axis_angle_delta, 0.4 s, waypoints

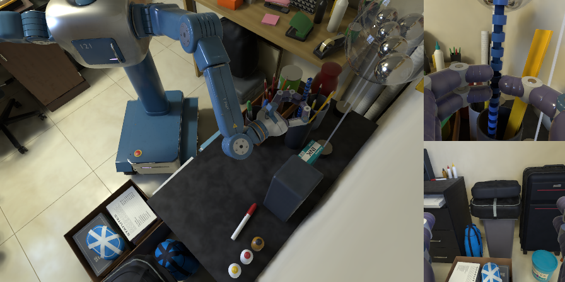R 548 -524 178, 63 77 -6, 77 -63 0, 126, tips 0 -75 146, 12 74 147, -12 74 147. L 467 679 253, -56 83 8, 83 56 -1, 5, tips 0 13 130, 12 -9 130, -12 -9 130. Camera 921 461 831, -50 -6 -87, 0 100 -7

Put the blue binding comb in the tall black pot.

right position: 0.1 -0.1 0.0; rotation: 0.89 -0.17 -0.43 0.2
left position: 0.2 -0.1 -3.8; rotation: 0.88 0.43 -0.20 1.2; gripper: 0.0; thumb: 0.0 -0.3 -0.2; index: 0.0 0.3 -0.1; middle: 0.0 0.4 -0.2
